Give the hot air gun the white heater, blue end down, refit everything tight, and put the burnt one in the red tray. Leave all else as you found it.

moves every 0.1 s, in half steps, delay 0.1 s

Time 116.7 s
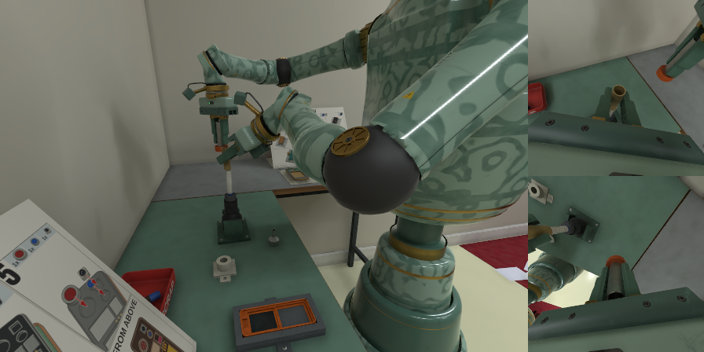C519 R468538435500600500420500560022e517487488 L473541403426556536544501590017e527520313

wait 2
L503502500
L504504502
L504508502
L503510500
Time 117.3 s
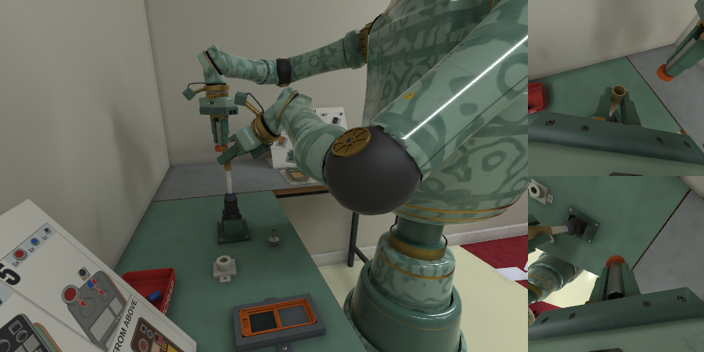C519 R468538435500600500420500560022e518487488 L473542403426556536544501590017e527521313

L503510500
L501506499
hold
hold
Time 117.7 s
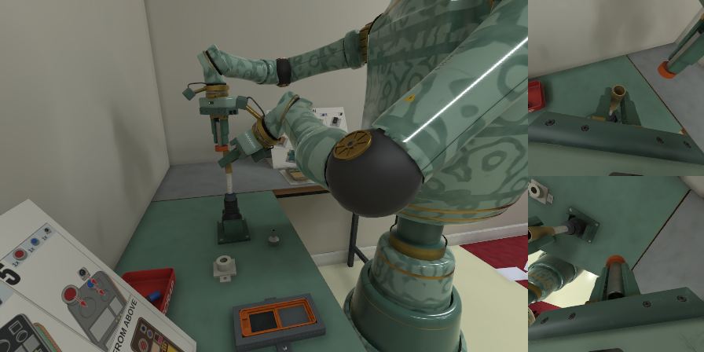C519 R468538435500600500420500560022e518487488 L473543403426556536544501590017e528521313

L501500501
hold
L500502500
L501514499
L501528499
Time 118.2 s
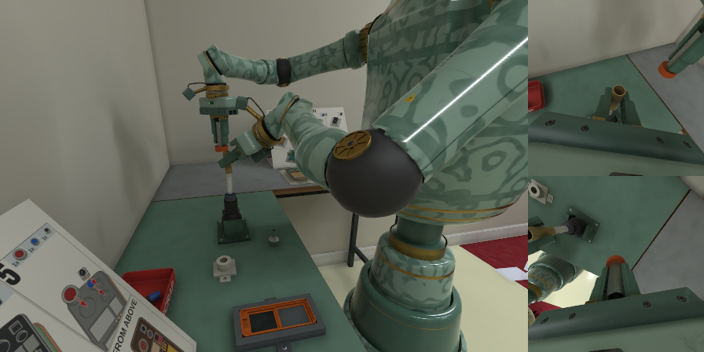C519 R468538435500600500420500560022e518487488 L473544403426556536544501590017e528521313

L501542499
L503550500
L503552500
L503544500
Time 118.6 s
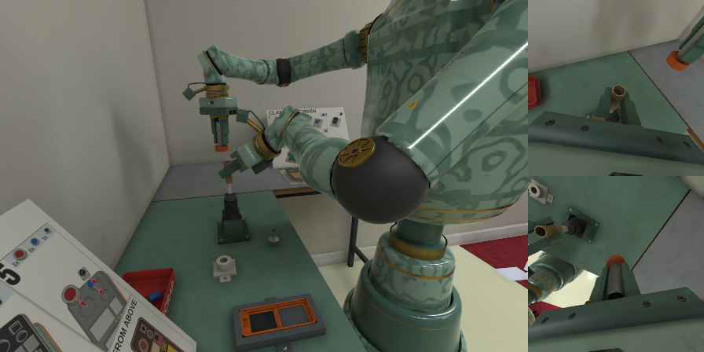C519 R468538435500600500420500560022e518487488 L474553403425556536544501590017e530524313

L501528499
L501516499
L500508500
hold
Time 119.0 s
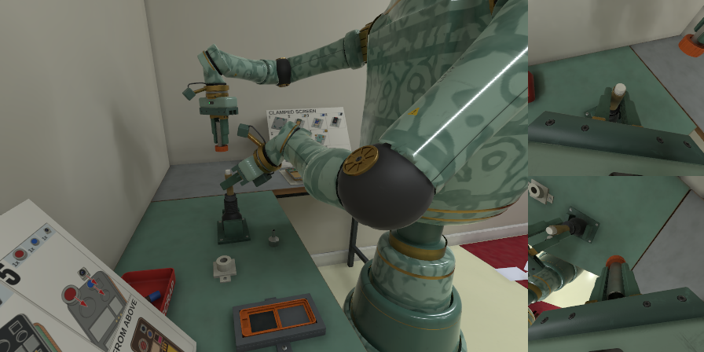C519 R468538435500600500420500560022e518487488 L474558403425556536544501590017e531525313

hold
R499500501500500500490 L500506500499500499529
hold
hold
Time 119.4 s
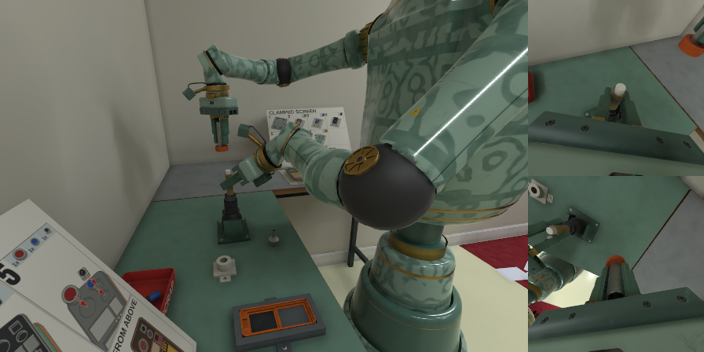C519 R468538435500600500420500560022e518488488 L474559403425556536544501590045e531525313

hold
R502498496 L504496499
R506498480 L512496495
R511500462 L522496488
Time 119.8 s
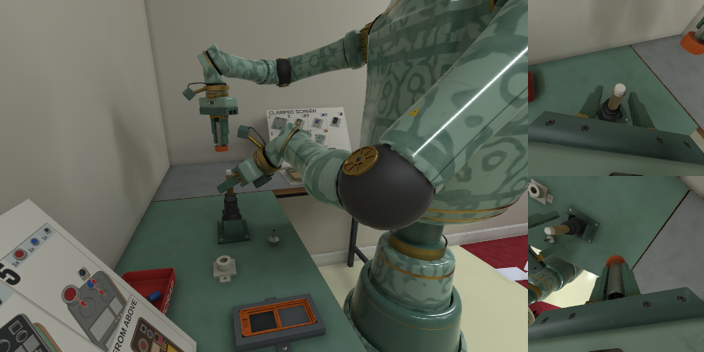C519 R468538434500600500420500561022e517487487 L474559403426556536544501590046e532525313

R518500431 L540498479
R526498405 L559504470
R530498394 L572526460499500496500
R528500398 L578546455497498494500
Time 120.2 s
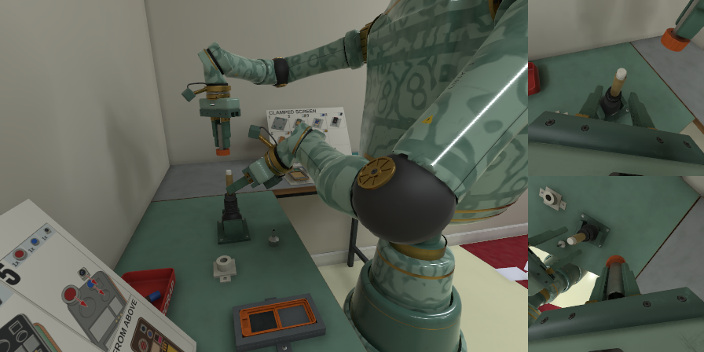C519 R473538417500600501420500560022e512487477 L485560397426557536544501590046e538528306

R525504415 L581560455497498494500
R518508437 L583562454497500494500
R510516461 L583564454499500493500
R505520479 L580562457497500494500
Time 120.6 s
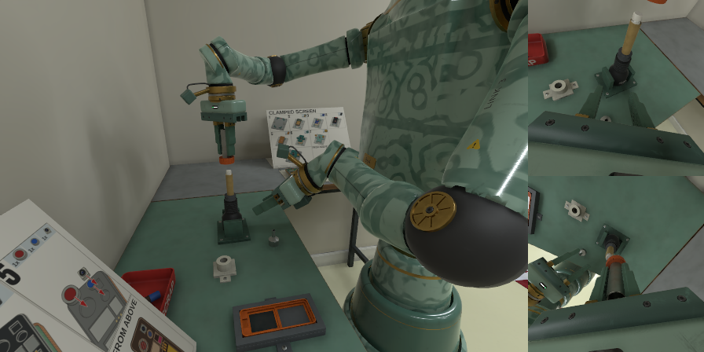C519 R476539403500600501420500561022e509488467 L500572389428561534544501590046e549533297

R503520492 L562548467499500496500
R501514499 L542532478499500496500
R501506501 L519516488
L507506496
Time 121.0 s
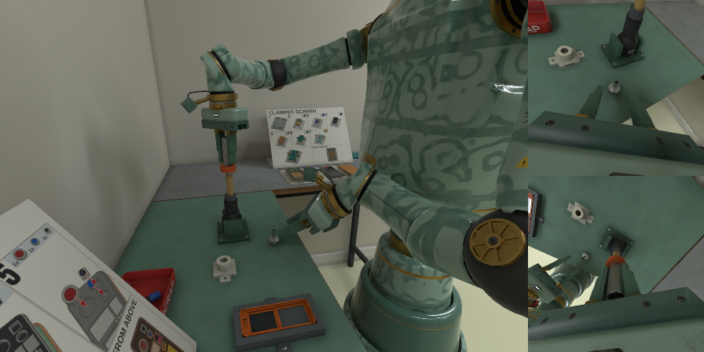C519 R477543401500600500420500561022e509490466 L512581382430563534544500590046e556534292

hold
hold
R501504501501500501500
R501510501504500504500
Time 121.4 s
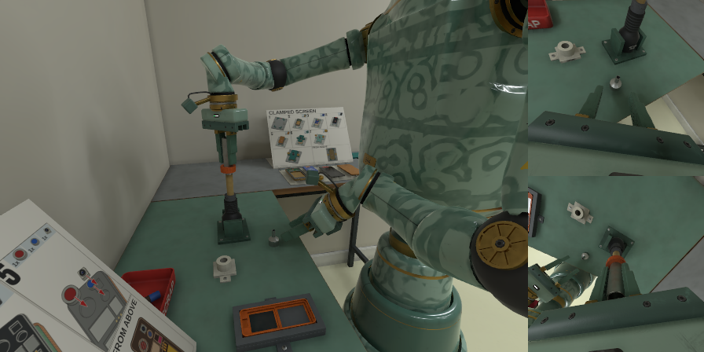C519 R477543401500600501420499560022e509491466 L512581382430563534544500590046e556534292

R504512499508500512500
R507510496513500518500
R507508496517500525500
R507506496520500528500
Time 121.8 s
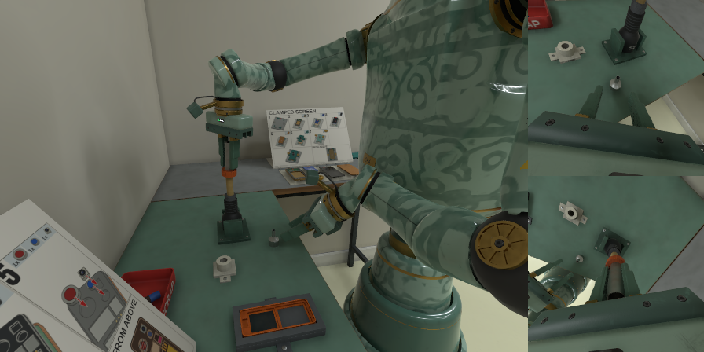C519 R478546401488599509421485560022e509491464 L512581382430563534544500590046e556534292

R506504495520500528500
R504504496520500525500
R504506499515500516500
R503506500
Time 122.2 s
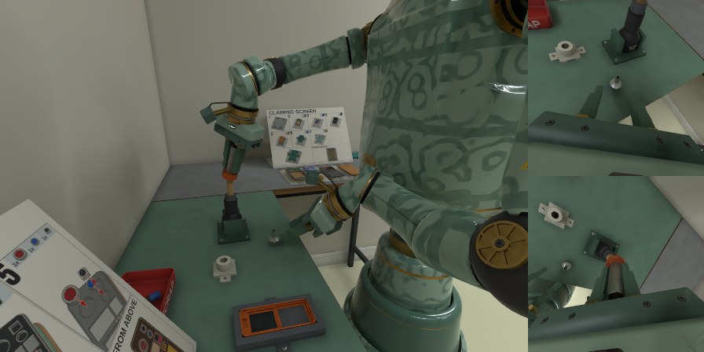C519 R478547400471593522426464556022e508489459 L512581382430563534544500590046e556534292

R500506500500500500500
R499506501495500494500
R499506501489500485500
R498504504482500478500
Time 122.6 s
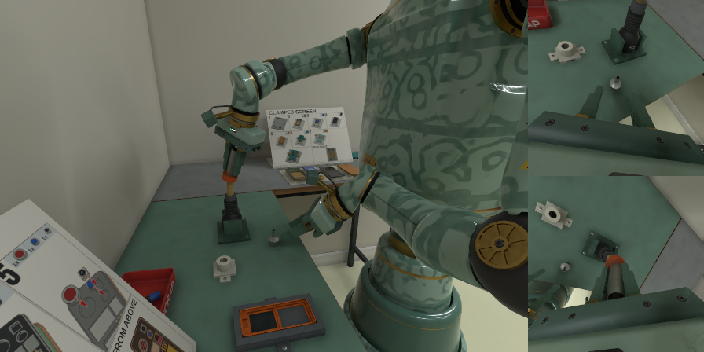C519 R478549400477596518424471558022e508490460 L512581382430563534544500590046e556534292

R496504504477500472500
R494502505476500471500
R494502505480500475500
R496500504484500480500
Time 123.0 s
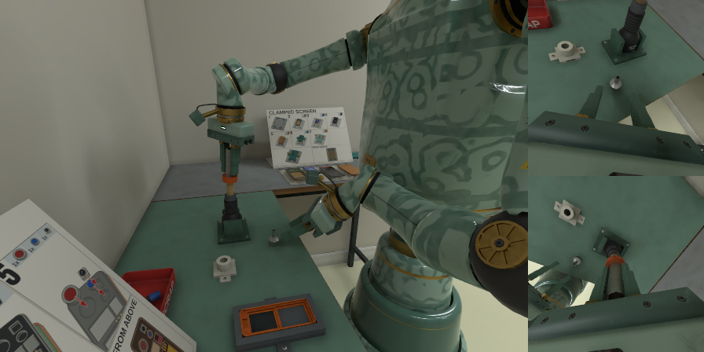C519 R477549402495600504421493560022e510493465 L512581382430563534544500590046e556534292

hold
hold
R500498500500500500500
hold
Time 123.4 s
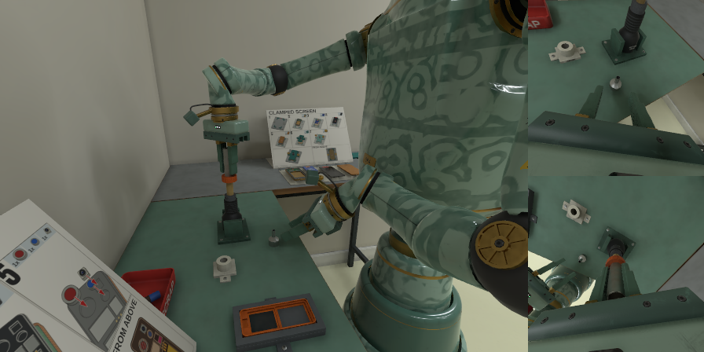C519 R477549402500600500420500560022e510494466 L512581382430563534544500590046e556534292

hold
R500510500
R501522499
R503534500
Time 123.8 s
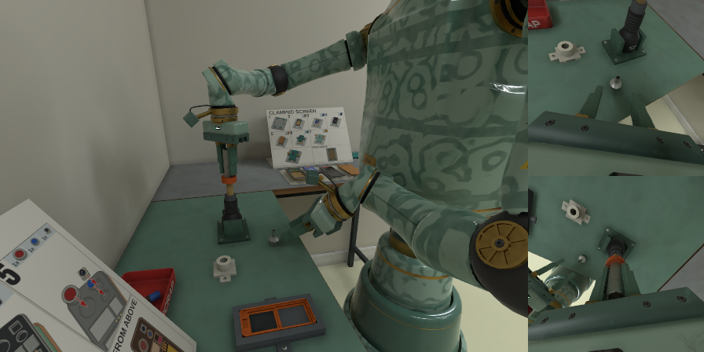C519 R477552402500600500420500560022e511495466 L512581382430563534544500590046e556534292

R501542501
R500540500
R500532500
R500520500
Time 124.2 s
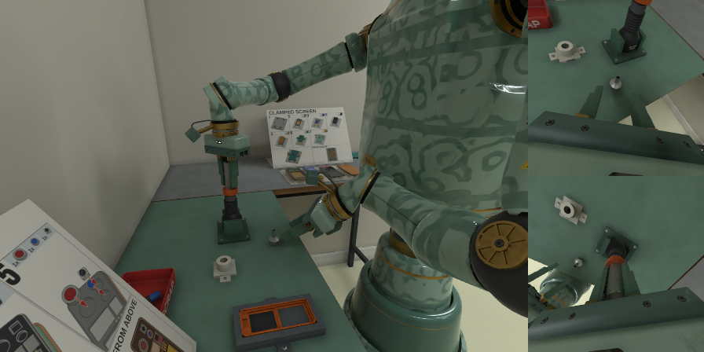C519 R476560402500600500420500560022e512500465 L512581382430563534544500590046e556534292

R503512500
hold
hold
R500504500500500500529
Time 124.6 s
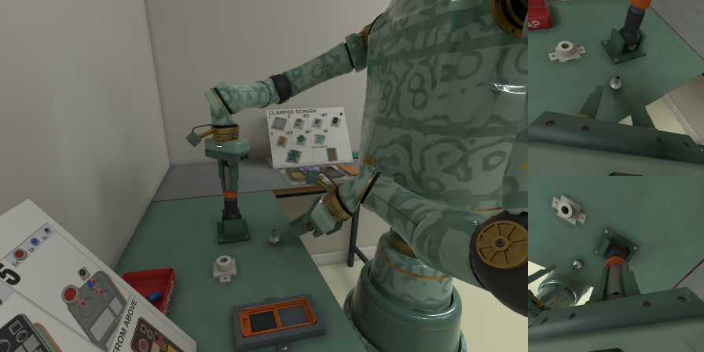C519 R476561402500600500420499560022e512501464 L512581382430563534544500590046e556534292

hold
hold
hold
hold
R501504501
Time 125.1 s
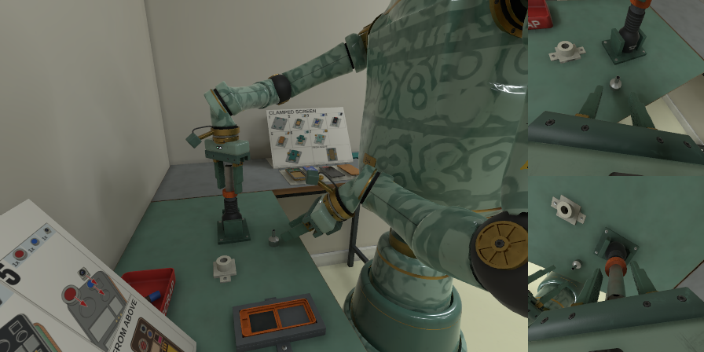C519 R476562402500600500420499560051e513501464 L512581382430563534544500590046e556534292

R501508501
R500512500
R501512499
hold
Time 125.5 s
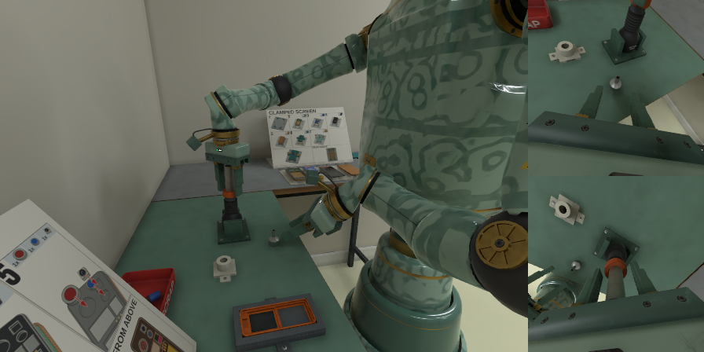C519 R477564402500600500420499560051e513502464 L512581382430563534544500590046e556534292

hold
hold
R500500500500500500460
R500500500500500500460
R500498500500500500461
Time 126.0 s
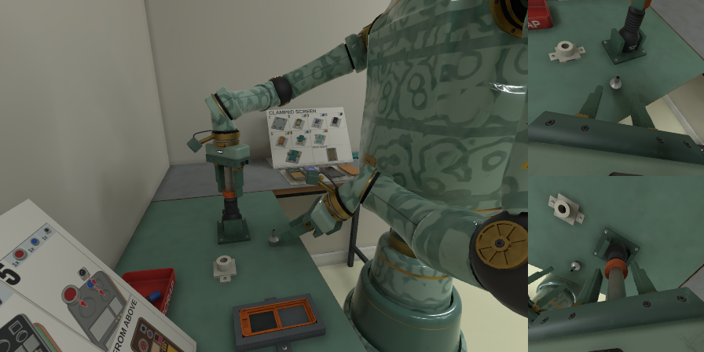C519 R477564402500600500420499560037e513503464 L512581382430563534544500590046e556534292

hold
R500500500500516500500
R500500500500544500500
R500500500500572500500
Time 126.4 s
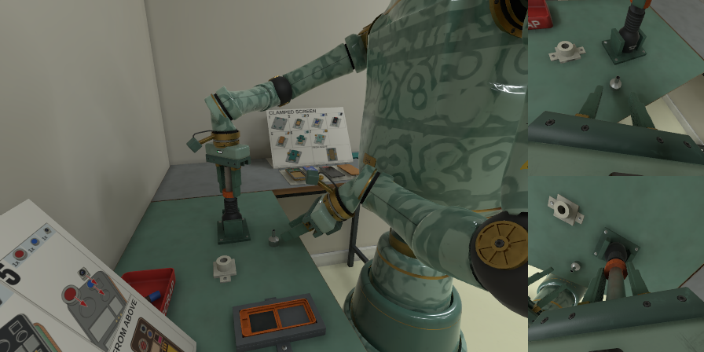C519 R476564402500600500426499567037e513502464 L512581382430563534544500590046e556534292

R500500500500594500500
R500500500501604499500
R500500500501608499500
R499502499500610500500
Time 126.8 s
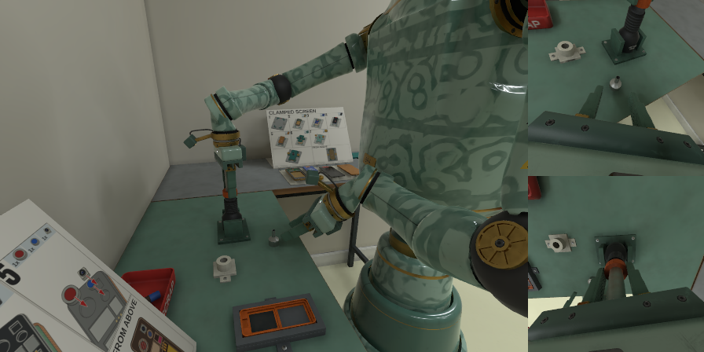C519 R477564402500600500484500599037e512501464 L512581382430563534544500590046e556534292

R499502499500610500500
R500502500501610499500e493484498
R500502500501610499500
R500502500501610499500
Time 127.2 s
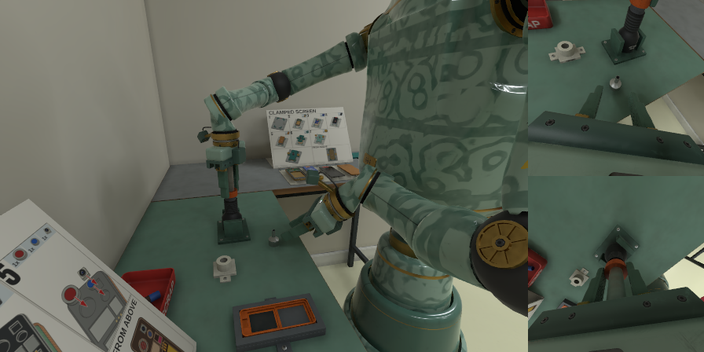C519 R476564402500600500567500574037e511498464 L512581382430563534544500590046e556534292

R500502500501610499500
R499502501501610499500
R499502501501610499500
R499502501501610499500
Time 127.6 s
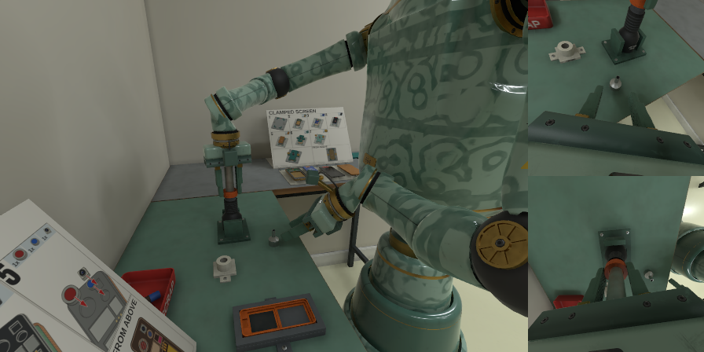C519 R476564402500600499599500513037e510496465 L512581382430563534544500590046e556534292

R500502500500610497500
R500502500500610497500
R500502500500610497500
R500502500500610497500
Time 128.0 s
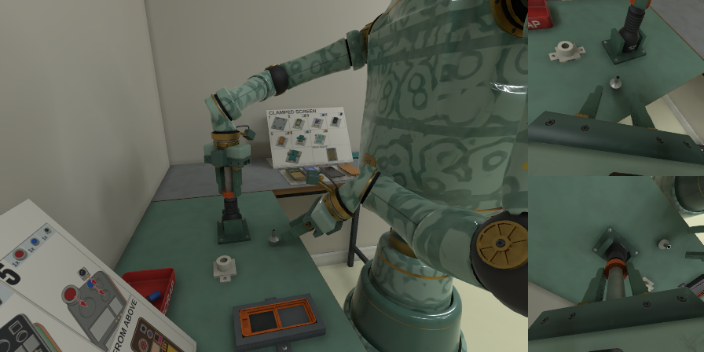C519 R476564402499600500579500439037e510493464 L512581382430563534544500590046e556534292

R500502500499610499500
R501502501500610500500
R501502501500610500500
R501502501500610500500
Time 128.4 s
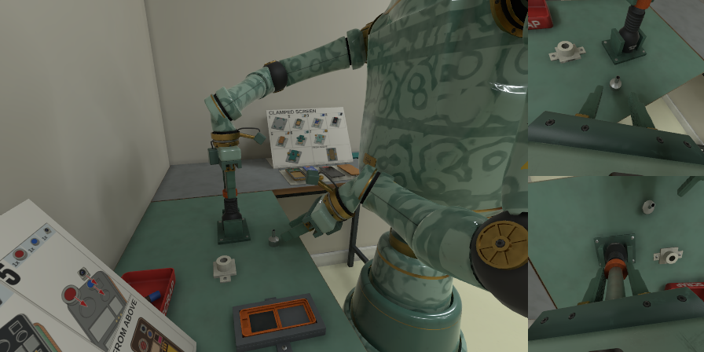C519 R476564402499600500511500401037e509491464 L512581382430563534544500590046e556534292

R501502501500608500500
R500502500500600500500
R501502499500586500500
R501502499500560500500
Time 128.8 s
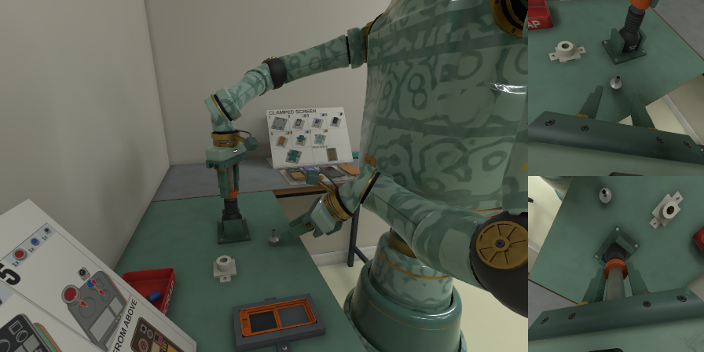C519 R476564402499600500440500420037e508488464 L512581382430563534544500590046e556534292

R501502499500530500500
hold
hold
R501502499500498500513
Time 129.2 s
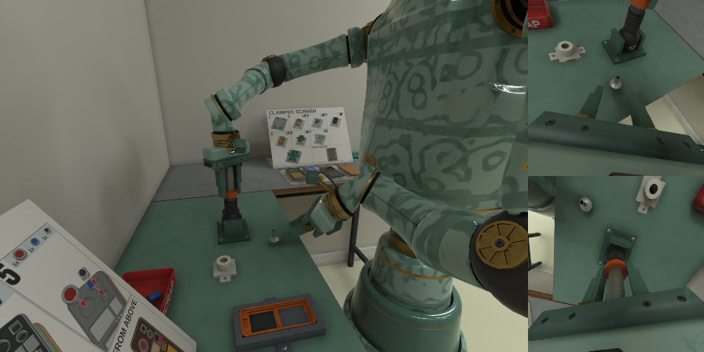C519 R476564402499600500425500434037e508488463 L512581382430563534544500590046e556534292

hold
hold
R500498500
R501498501500494500500
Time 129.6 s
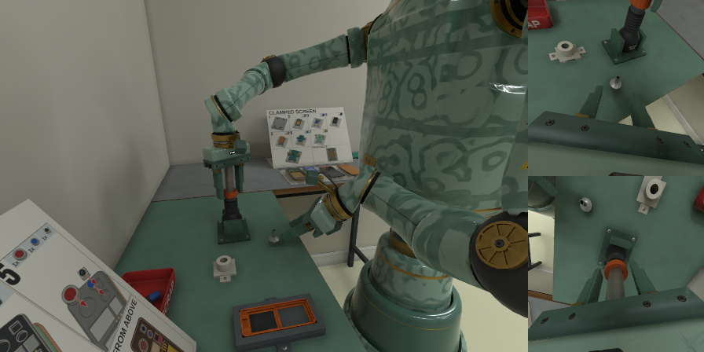C519 R476565402499600500426500433050e508488463 L512581382430563534544500590046e556534292

R500498500500470500500
R500500500500440500500
R500500500500414500500
R501500501500396500500
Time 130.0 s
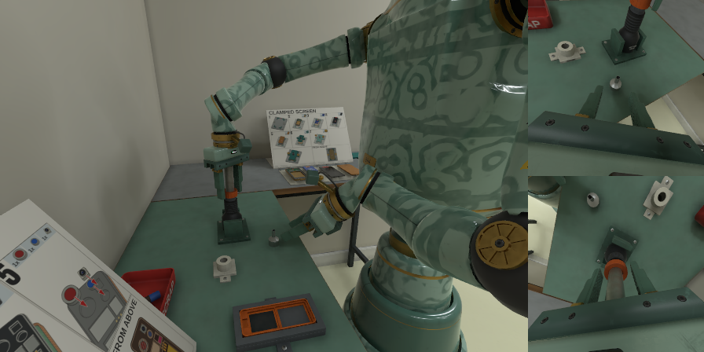C519 R476565402500600500456500410050e508489464 L512581382430563534544500590046e556534292

R500498500499388499500
R500498500500386500500e503508503
R500500500499388501500
R500500500499386501500
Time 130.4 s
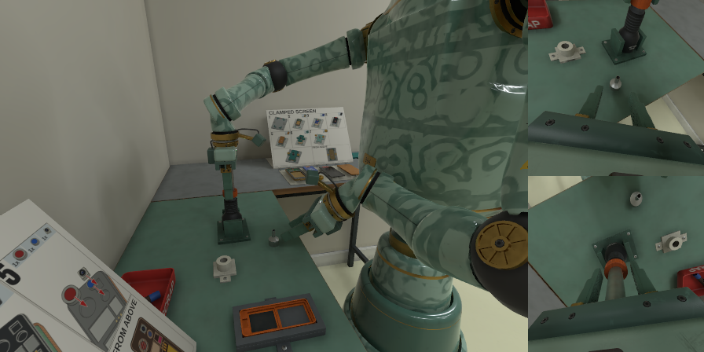C519 R476565402500600500526500403050e509492464 L512581382430563534544500590046e556534292

R500500500500386500500
R500498500500388500500
R501500499500388500500
R500500500500386500500
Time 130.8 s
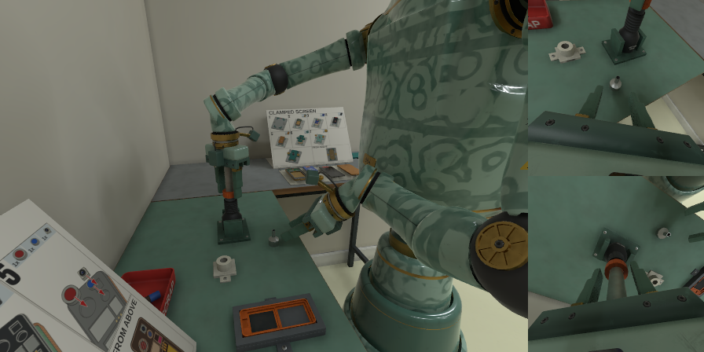C519 R476565402500600499588499453050e510495464 L512581382430563534544500590046e556534292

R500498500499386501500
R500498500499388501500
R500498500500388500500
R503500500500386500500
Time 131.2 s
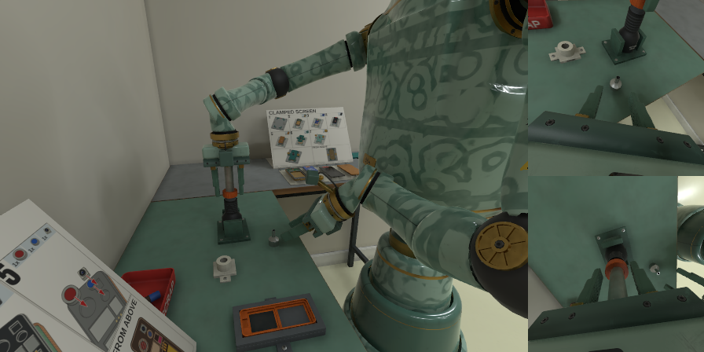C519 R476564402501600500591499542050e511497464 L512581382430563534544500590046e556534292

R503500500499386501500
R500500500499388501500
R500500500500388500500
R501500499500386500500
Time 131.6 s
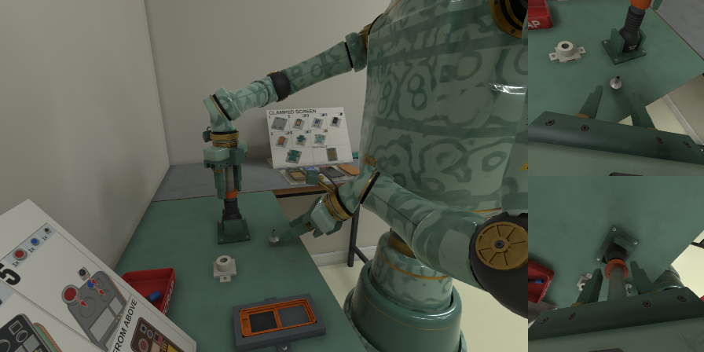C519 R476565402501600500541500591050e512500464 L512581382430563534544500590046e556534292

R501498499499386501500
R503498500499386501500
R501500501499388501500
R501500501500390500500
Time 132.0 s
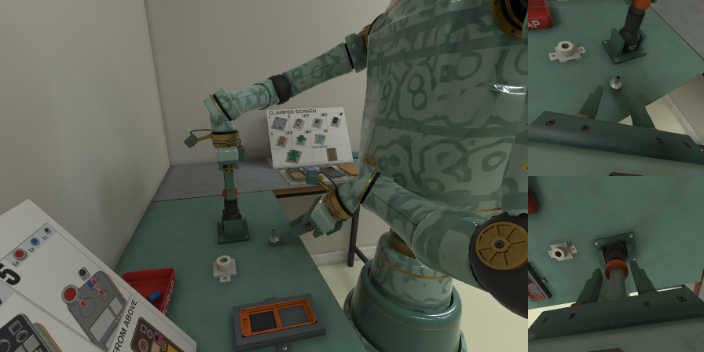C519 R477564401500600500460500592050e513502464 L512581382430563534544500590046e556534292

R500498500500402500500
R500498500500422500500
R501500501500456500500
R503500500500484500500
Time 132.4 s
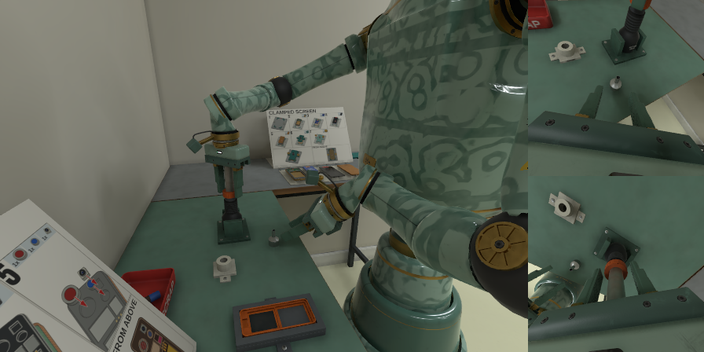C519 R476564402500600501413500550050e513503464 L512581382430563534544500590046e556534292

hold
hold
R500498500499500501460
R500498500499500501460
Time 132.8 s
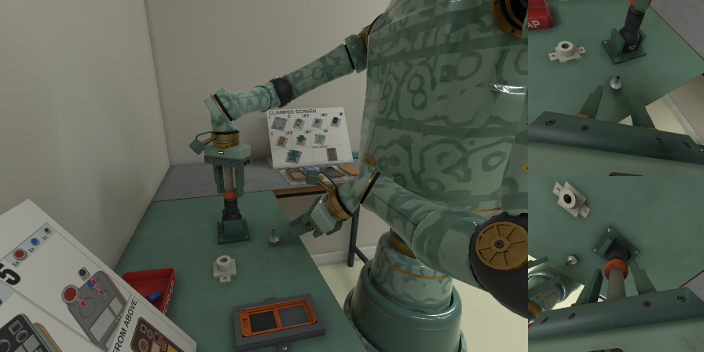C519 R476564402499600500412499547038e513503464 L512581382430563534544500590046e556534292

R500500500500500500460
R500500500500500500490
R500500500500516500490
R500500500500544500490
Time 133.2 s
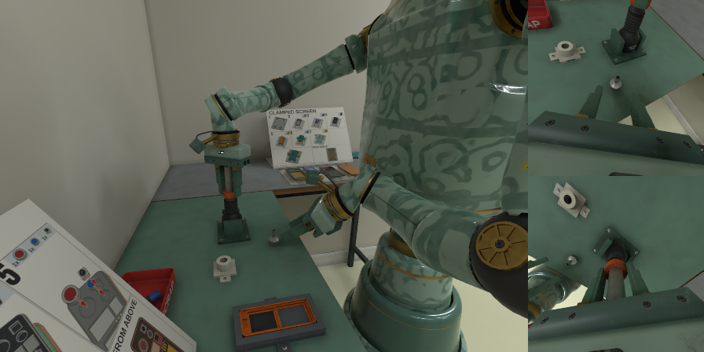C519 R476564402500600500414499550038e513503464 L512581382430563534544500590046e556534292

R500500500500572500500
R500502500500594500500e494486500
R500502500501606499500
R500502500501608499500
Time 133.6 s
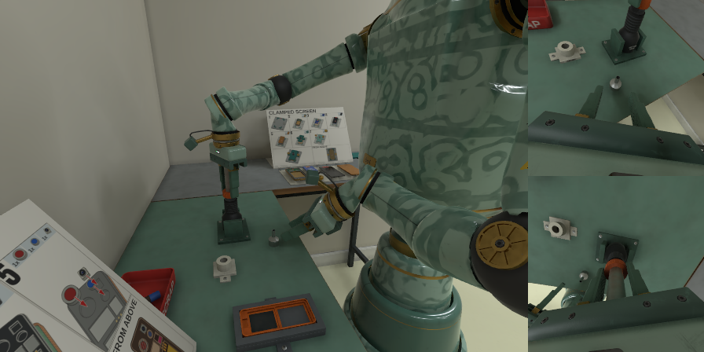C519 R476564402500600501460499592038e512501464 L512581382430563534544500590046e556534292

R499502499500608500500
R499502499500610500500
R499502499500610500500
R499502499500610500500
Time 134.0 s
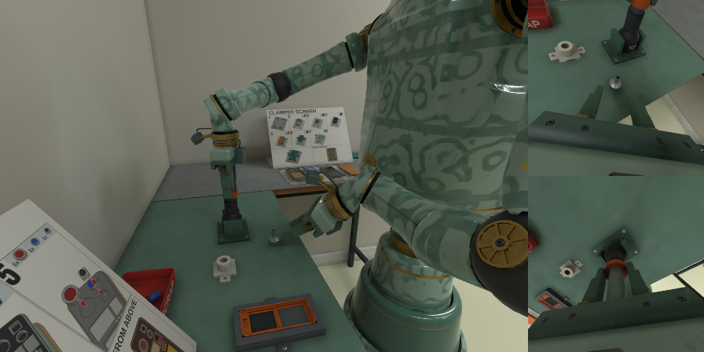C519 R476564402500600500537500593038e512499464 L512581382430563534544500590046e556534292

R499502499500610500500
R499502499501610499500
R500502500501610499500
R500502500501610499500
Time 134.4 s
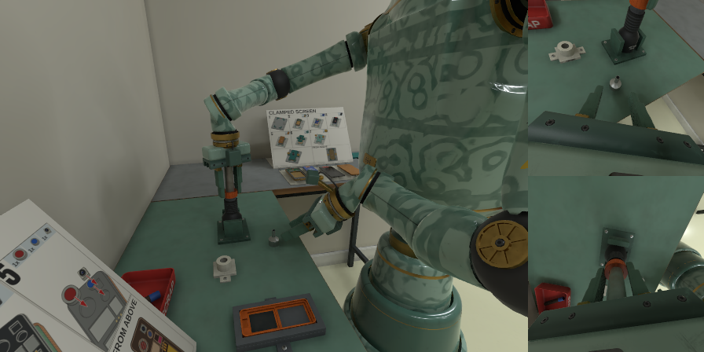C519 R476565402500600500592500539038e511497464 L512581382430563534544500590046e556534292

R500502500501610499500
R500502500501610499500
R500502500501610499500
R500502500500610500500
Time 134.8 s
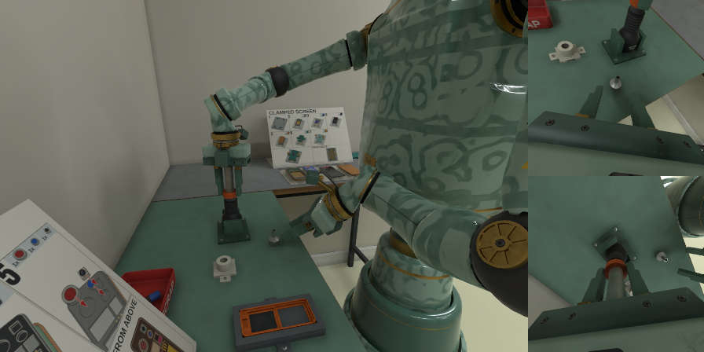C519 R476565402500600500592500461038e510495464 L512581382430563534544500590046e556534292

R500502500500610500500
R500502500500610500500
R500502500500610500500
R500502500500610500500
